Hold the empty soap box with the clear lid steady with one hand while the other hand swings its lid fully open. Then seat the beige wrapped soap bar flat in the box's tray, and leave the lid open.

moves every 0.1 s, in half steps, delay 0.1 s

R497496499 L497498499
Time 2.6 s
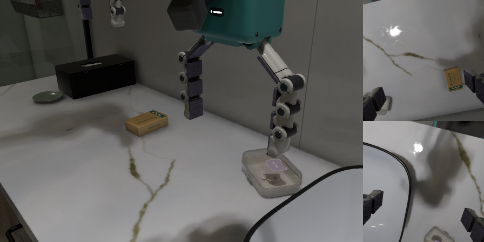C525 R515550342500600500436500577116e437435296 L461532432500600500436500577116e382437369

R497502499 L499502498
R497514499e504518502 L499514498e504518502
R499532498e504536502 L499532498e504536502
R499550498e507552503 L497550499e504550502
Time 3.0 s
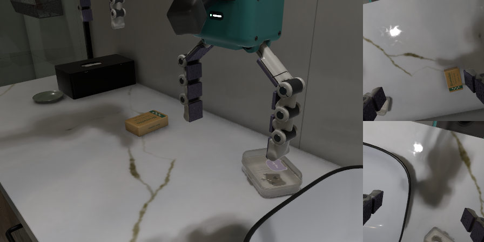C525 R515552342500600500436500577116e437438296 L461534432500600500436500577116e382439369

R499560498e508556505 L497560499e505556504
R497560499e508556505 L497558499e505556504
R497554499e507556503 L499554498e505556504
R497550499e504556502 L499550498e504556502
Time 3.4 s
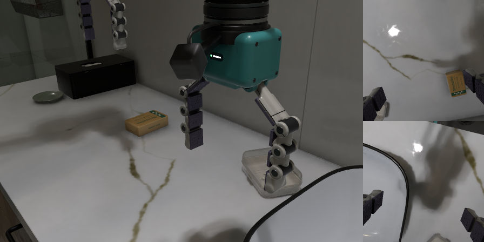C525 R515563342500600500436500577116e438447296 L461544432500600500436500577116e382448370

R499548498e503556501 L499550498e504556502
R499546498e501554502 L497546499e501556502
R499536498e496552498 L497536499e500552500
R497522499e496536498 L497520499e500536500
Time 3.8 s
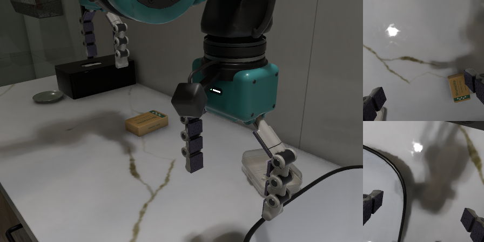C525 R515571342500600500436500577116e437456296 L461553432500600500436500577116e382457369

R497508499
hold
hold
hold
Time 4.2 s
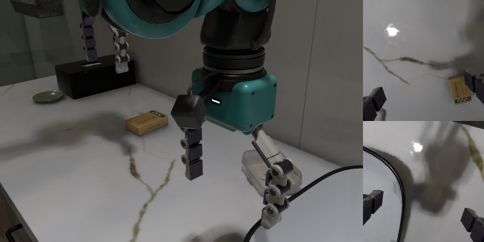C525 R515572342500600500436500577116e437458296 L461554432500600500436500577116e382459369

R504496517501492497500 L514508500500512493500
R508494538502482496500 L533520500499526484500
R517494567503470493500 L558536501497546473500
R524494589505462492500 L579546504496560464500
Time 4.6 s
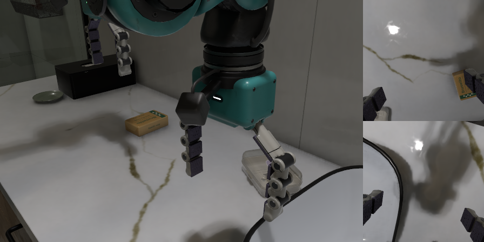C525 R516572347502600501430501571116e438459297 L466557432507600499447505584116e383460370

R530494602505454490500 L589552505496568460500
R532496605505450490500 L593556504495572458500
R538502604507448488500 L594556501496574457500
R543508601507446488500 L595556500495574456500
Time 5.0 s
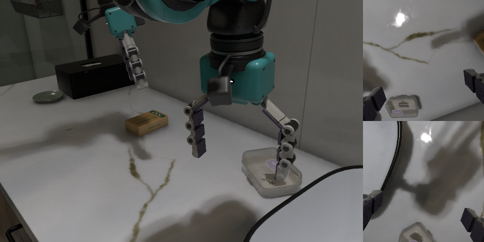C525 R522571364506600504413504549116e444461304 L481567433527596488487515598116e391464378

R552516595509444487500 L595556500495574456500
R559522591509442487500 L595558500495574456500
R564528587509442487500 L595560500495574456500
R566534584509442487500 L596562498495574456500
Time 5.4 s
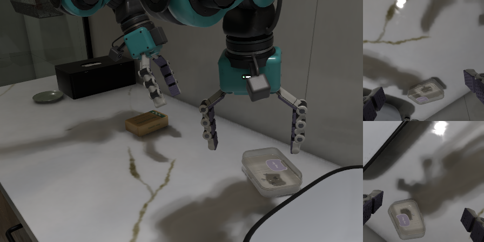C525 R531575380510599511402508518116e452467313 L498577433541586471533516593116e402474390

R567540578509444487500 L597568495495574456500
R565546575507446488500 L596574490495572458500
R557558566507454488500 L594590480495562463500
R547568555505464490500 L585600469495550470500
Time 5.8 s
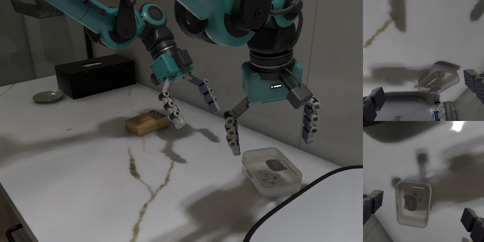C525 R542583393512598518402514487116e462476321 L514590432544575450571506571116e417494402

R532566539 L561592465497530481500
R517552522502490496500 L537570469
R505530508 L516540477
hold
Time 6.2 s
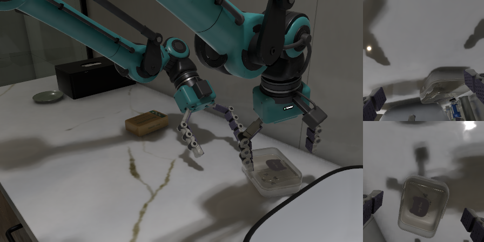C525 R547593399513597521404517478116e468483326 L523603427543570443580500560116e425509405

L500504496
hold
hold
hold
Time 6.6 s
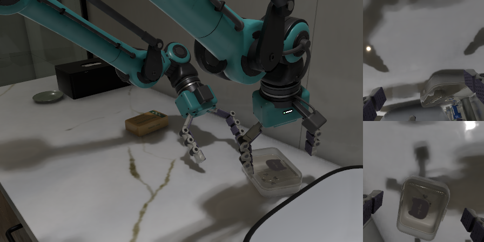C525 R547594399513597521404518478116e468483326 L523604427543570443579500561116e425509405

hold
hold
R497494499 L497492499
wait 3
R499496498
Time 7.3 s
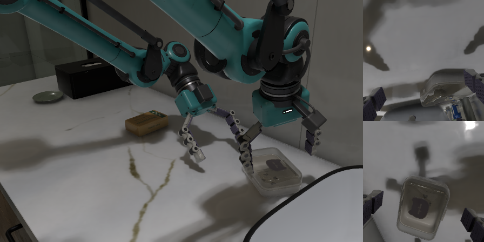C525 R547594399513597521404518478116e468483326 L523604427543570443579500561116e425509405

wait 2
R498506504500500500497
R495518510500500500492
R494532516 L498498501
R495540518500500500488
R498544516
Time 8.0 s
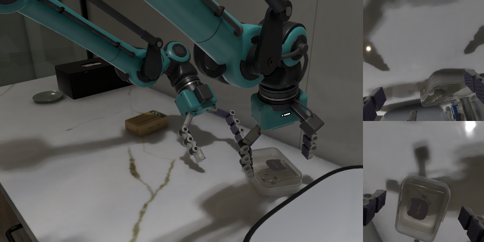C525 R546597401513597521404518478105e469486328 L523604427543570444579500561116e425509405

R501544513 L497498499
R503536508
R503526505 L497498499
hold
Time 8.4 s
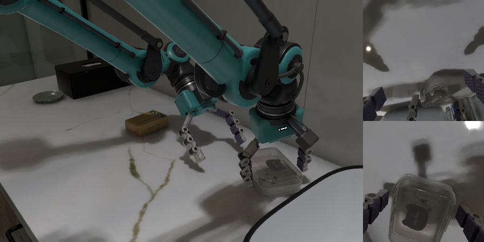C525 R546605403513597521404517478103e472490331 L523604427543570444579500561116e425509405

R498504501
L497496499
R497498499500498500494
hold
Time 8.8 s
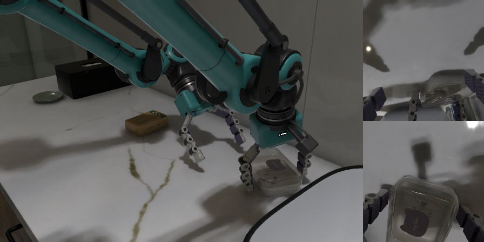C525 R547606403513597521404517478103e472491331 L522604427543570444579500561116e425509405

R499496498
hold
R500496500500500500460
R500496500500502500460 L498498501
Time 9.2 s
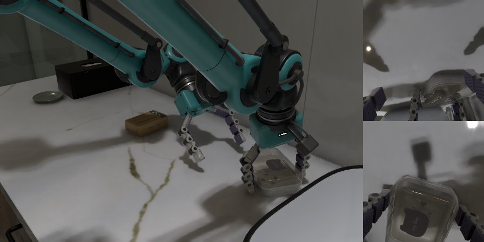C525 R547606403513597521404517477094e472491331 L522604427543570443579500561116e425509405

R499496498500502500460
R499498498500500500490
R497496499500498500490
R496496498500494500490 L497496499
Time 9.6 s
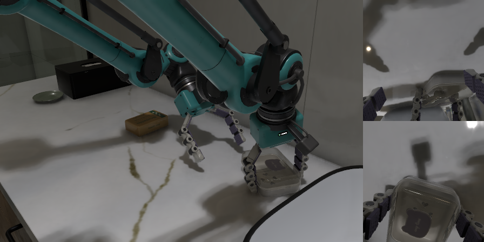C525 R547606403513597521404517478088e472491331 L522604428543570443579500561116e425509405

R494494499500490500500
R489494498500482500500
R486494497500472500500 L497498499
R481496496502464499500
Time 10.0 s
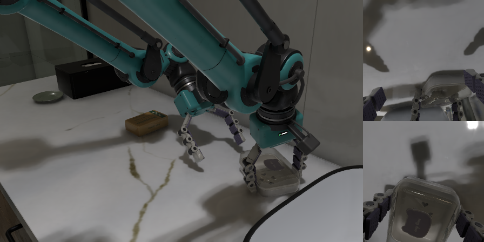C525 R546606403511597521406517471088e472490331 L522604428543570443579500561116e424509405

R481496496502460499500 L497498499500500500497
R481496496500460500500 L503502493
R482496498500462500500 L507506486500500500491
R484498498500470500500 L517510475
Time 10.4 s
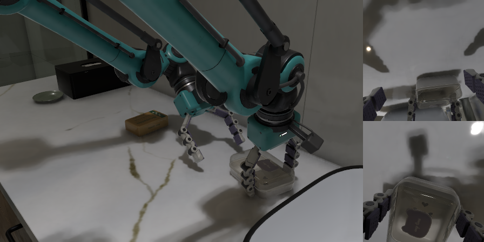C525 R543606403506597524415517451088e472490330 L522605427543570443579500561109e425510405

R489498498500478500500 L523512469502500499496
R492498498 L527510464
L527506461500500500496
L527502461
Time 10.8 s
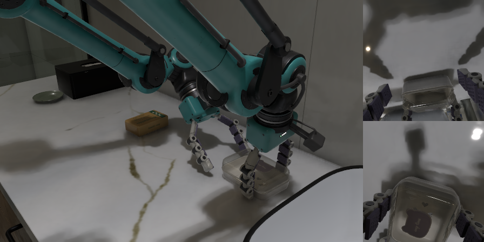C525 R541606402503597524421517441088e472490330 L526607422543571444580500561100e427511403

L527500461500500500496
L526498462
L523498466
L519496474
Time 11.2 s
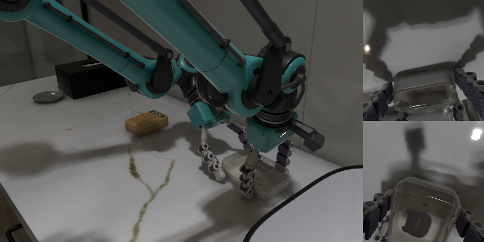C525 R541606402503597524421517441088e472490330 L531608416543571444580500561094e430511400

L513496480
L507496488
hold
hold
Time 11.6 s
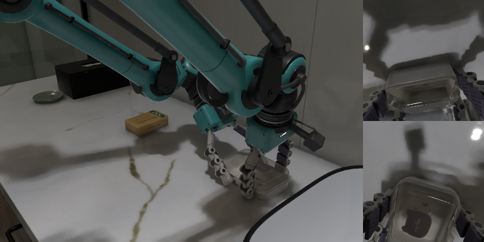C525 R541606402503597524422517440088e472490330 L533608413543571444580500561094e430512399

hold
R500498504 L498496494500500500460
R503498508 L496496491500500500460
R505498511 L493494485497500502460
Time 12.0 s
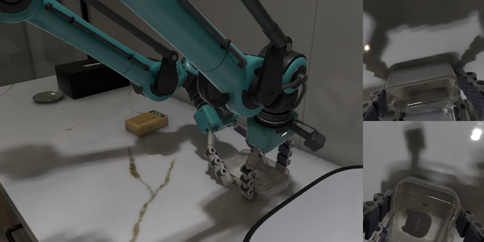C525 R541606403503597524422517440088e472490330 L533608413543571444580500560094e431511399

R503498512 L492492484496500505500
R505498516 L489492479492502510460
R506500517 L488490477489504512490
R509502518 L488490474486504516490
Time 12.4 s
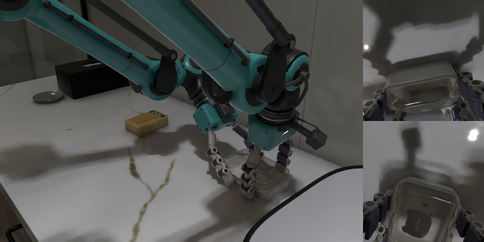C525 R541606403500598521422514438088e473491331 L533607413542571444578503563086e430511399

R510502520 L488488474485506517490
R510504520 L488488474483508518500
R509506518 L488488474479510519500
R509508518 L489488476477510520500
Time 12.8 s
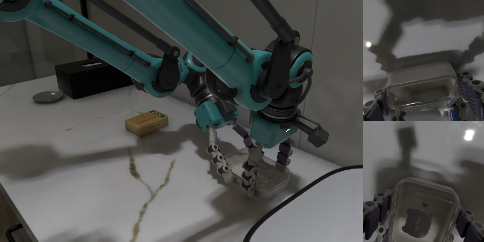C525 R541606403498598520423511438088e474492331 L532606413539571442577510564087e431512399

L489488476478510521500
R506506513 L495490482
R503502508508506495490 L499496487491510508500
R499498503508506495490 L502498492495508503500
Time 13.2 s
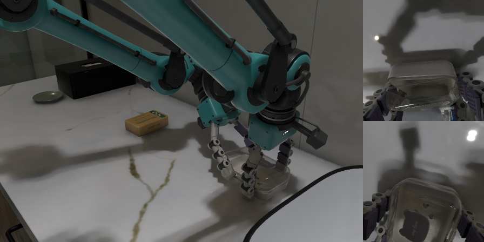C525 R541606403500598521422514439090e473492331 L533605413535570438576517562087e432515400

R496496498507504496490 L503500498497508499500
L503500498497506499500
R494496499 L502500499
hold
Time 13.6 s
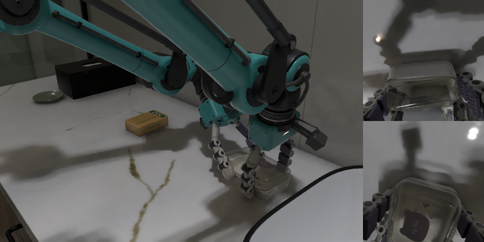C525 R541606402501597522421515441090e473491331 L533605413534570437579515560087e432516400

hold
hold
hold
R496498500504498495518 L498500501500500500514
R494496499504498495520 L496502505504500495500
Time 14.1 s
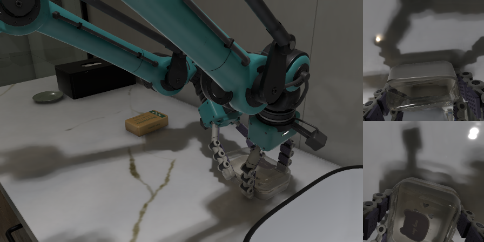C525 R541606402502597523421515441090e473491331 L533606413535570437579514560086e432516400

R493486497 L491504513506500491500
R496474493 L484502520508500490500
R497454488 L479504526509500487500
R495440484503502501500 L477502527510500486500
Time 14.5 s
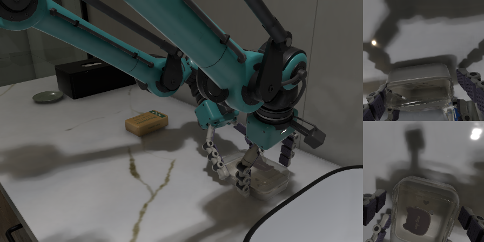C525 R541603402503597524421517441110e471488329 L531607416539570440580507560101e430514401

R485428476509520506500 L479502523510496489500
R473424470516538514460 L483498518507494493496
R462436467523556521460 L488496510
R456456469526568526460 L492496505502498499476
